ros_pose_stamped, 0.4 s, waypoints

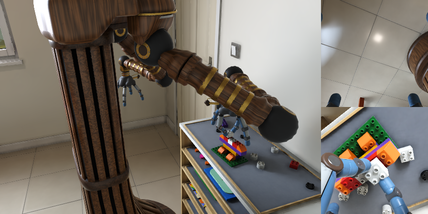R 482 -165 120, 0 0 -100, 100 10 0, 25, tips 0 -22 178, 115 0 177, 1 23 178, -116 0 177. L 251 730 15, 0 0 -100, 86 -50 0, 195, tips 0 110 179, 110 0 179, 0 -110 179, -110 0 179. Base. Camera -238 -1031 767, 36 83 -42, 91 -41 -4
right_pose: {position: {x: 0.4817, y: -0.1654, z: 0.1201}, orientation: {x: -0.672, y: -0.740, z: 0.002, w: 0.001}}
right_gripper: {position: 0.0248}
right_thumb: {thumb_x: 0.0000, thumb_y: -0.0215, thumb_z: 0.1775}
right_index: {index_x: 0.1150, index_y: 0.0000, index_z: 0.1768}
right_middle: {middle_x: 0.0006, middle_y: 0.0229, middle_z: 0.1775}
right_ring: {ring_x: -0.1161, ring_y: 0.0002, ring_z: 0.1768}
left_pose: {position: {x: 0.2506, y: 0.7304, z: 0.0146}, orientation: {x: 0.867, y: 0.498, z: -0.003, w: 0.001}}
left_gripper: {position: 0.1954}
left_thumb: {thumb_x: 0.0000, thumb_y: 0.1097, thumb_z: 0.1788}
left_index: {index_x: 0.1098, index_y: 0.0000, index_z: 0.1788}
left_middle: {middle_x: 0.0000, middle_y: -0.1098, middle_z: 0.1788}
left_ring: {ring_x: -0.1098, ring_y: 0.0000, ring_z: 0.1788}
base: {forward: 0.0000, left: 0.0000, turn_left: 0.000}

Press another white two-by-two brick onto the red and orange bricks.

right_pose: {position: {x: 0.4820, y: -0.1655, z: 0.1133}, orientation: {x: -0.671, y: -0.741, z: 0.002, w: 0.001}}
right_gripper: {position: 0.0099}
right_thumb: {thumb_x: 0.0000, thumb_y: 0.0041, thumb_z: 0.1609}
right_index: {index_x: 0.1151, index_y: 0.0000, index_z: 0.1767}
right_middle: {middle_x: -0.0009, middle_y: -0.0141, middle_z: 0.1516}
right_ring: {ring_x: -0.1157, ring_y: 0.0002, ring_z: 0.1770}
left_pose: {position: {x: 0.2504, y: 0.7304, z: 0.0146}, orientation: {x: 0.867, y: 0.498, z: -0.003, w: 0.000}}
base: {forward: 0.0000, left: -0.0001, turn_left: 0.000}
